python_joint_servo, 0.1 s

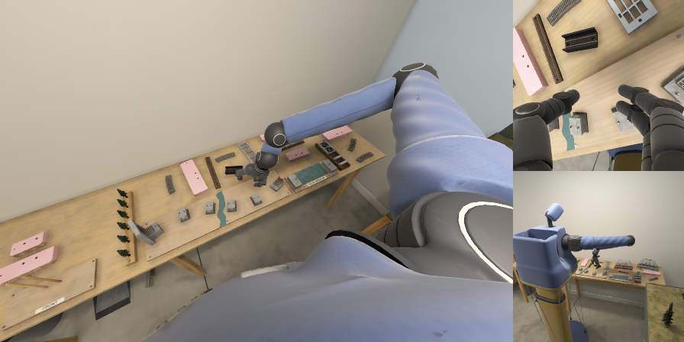R joints 85 52 -113 130 -51 -35 -89, 606 -175 109, 35 21 -92, -37 -87 -34, 63, tips 0 -43 176, 15 42 178, -15 42 178. Torso joints 911. Base. Head -21 52. Camera 126 -35 833, 57 -22 -79, -36 -93 0
arm.servo_j([1.476, 0.903, -1.966, 2.267, -0.883, -0.616, -1.547])
arm.gripper.move(0.063)
arm.move_thumb(0.000, -0.043, 0.176)
arm.move_index(0.015, 0.042, 0.178)
arm.move_middle(-0.015, 0.042, 0.178)
torso.move(0.911)
base.move(0.000, 0.000, 0.000)
head.move(-0.366, 0.910)

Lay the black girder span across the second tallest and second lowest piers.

arm.servo_j([1.433, 0.930, -1.920, 2.226, -0.802, -0.600, -1.402])
arm.move_thumb(0.000, -0.044, 0.176)
base.move(0.000, 0.000, -0.001)
head.move(-0.365, 0.910)
